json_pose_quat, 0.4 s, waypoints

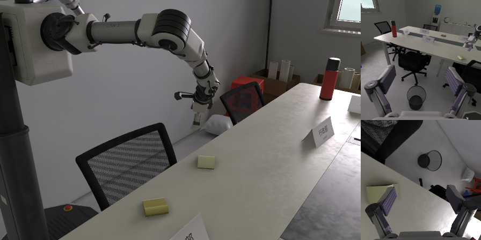R 437 -501 918, 23 44 -87, 70 55 46, 96. L 698 199 1133, 35 -92 -16, -93 -36 5, 96. Camera -538 -1201 1462, 71 56 -42, 63 -78 2
{"right": {"position": [0.437, -0.501, 0.918], "rotation": [0.013, 0.400, 0.880, 0.256], "gripper": 0.096}, "left": {"position": [0.698, 0.199, 1.133], "rotation": [0.382, 0.636, -0.419, 0.523], "gripper": 0.096}}

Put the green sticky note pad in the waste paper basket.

{"right": {"position": [0.433, -0.532, 0.884], "rotation": [-0.019, 0.595, 0.724, 0.349]}, "left": {"position": [0.699, 0.199, 1.133], "rotation": [0.382, 0.636, -0.419, 0.524]}}
